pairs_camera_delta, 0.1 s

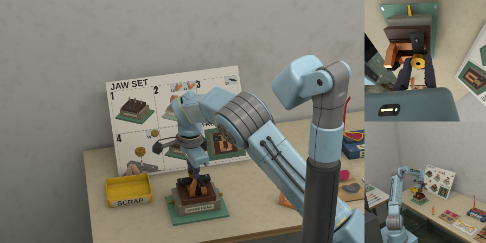R 26 135 1675, 4 87 49, -38 -44 81, 27. Base. Camera 1877, -4 -87 -50

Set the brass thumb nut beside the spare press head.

position x=-5 y=+2 z=-3 rotation rx=-1.3 ry=-23.8 rz=-13.4 grip=-27 | base forward=+0 left=+0 turn_left=+0.0
